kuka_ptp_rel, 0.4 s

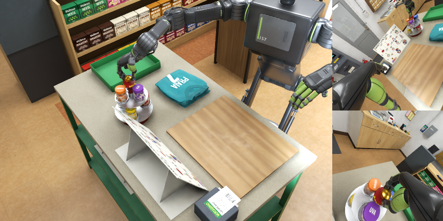R joints 90 41 -76 60 -134 101 -94, 617 -437 1066, 1 1 -100, 25 -97 0, 23, tips 13 28 124, 24 67 125, 6 66 125, -9 40 61, -21 39 55. L joints 94 61 -56 99 98 -90 1, 467 272 1201, -1 0 -100, -77 64 1, 96, tips 15 12 123, 21 -106 124, 4 -106 125, -13 -107 122, -28 -104 102. Torso joints 440. Base. Camera 1328 368 1955, -53 -44 -73, -60 80 -6

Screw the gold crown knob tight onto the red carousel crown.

R: PTP_REL {A1 -1.80, A2 11.68, A3 1.56, A4 13.47, A5 7.32, A6 -17.57, A7 -26.97}
R: GRIP(28.2)
R: SET_thumb({thumb_x -1.2, thumb_y -7.1, thumb_z 1.2})
R: SET_index({index_x 0.0, index_y 4.9, index_z 0.3})
R: SET_middle({middle_x 0.0, middle_y 5.4, middle_z 0.3})
R: SET_ring({ring_x 0.1, ring_y 0.0, ring_z 2.6})
R: SET_little({little_x 1.1, little_y 0.3, little_z 1.1})
L: PTP_REL {A1 -0.04, A2 0.09, A3 0.03, A4 0.00, A5 0.05, A6 0.01, A7 -0.07}
